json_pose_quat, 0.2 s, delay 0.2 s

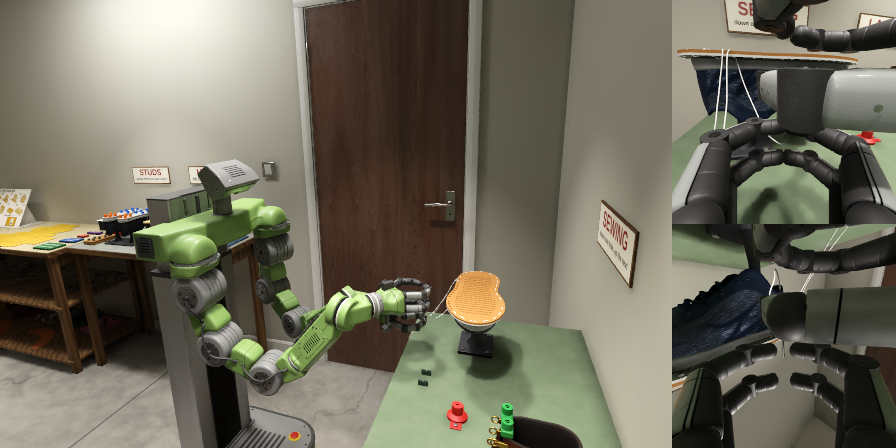R 678 13 980, 66 75 0, -75 66 0, 12, tips 18 -14 131, 18 14 131, -18 14 131, -18 -14 131. L 680 9 901, 99 -15 0, -15 -99 0, 0, tips 18 7 130, 18 -6 131, -18 -6 130, -18 6 130. Base. Camera 890 -1037 1444, -40 89 -24, 92 40 -5
{"right": {"position": [0.678, 0.013, 0.980], "rotation": [0.645, -0.290, 0.645, 0.290], "gripper": 0.012, "thumb": [0.018, -0.014, 0.131], "index": [0.018, 0.014, 0.131], "middle": [-0.018, 0.014, 0.131], "ring": [-0.018, -0.014, 0.131]}, "left": {"position": [0.680, 0.009, 0.901], "rotation": [0.053, 0.706, -0.053, 0.704], "gripper": 0.000, "thumb": [0.018, 0.007, 0.130], "index": [0.018, -0.006, 0.131], "middle": [-0.018, -0.006, 0.130], "ring": [-0.018, 0.006, 0.130]}, "base": [0.000, 0.000, 0.000]}

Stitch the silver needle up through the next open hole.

{"right": {"position": [0.678, 0.006, 0.992]}, "left": {"position": [0.691, 0.010, 0.901], "thumb": [0.018, 0.004, 0.129], "index": [0.018, -0.001, 0.128], "middle": [-0.018, -0.001, 0.128], "ring": [-0.018, 0.001, 0.128]}}
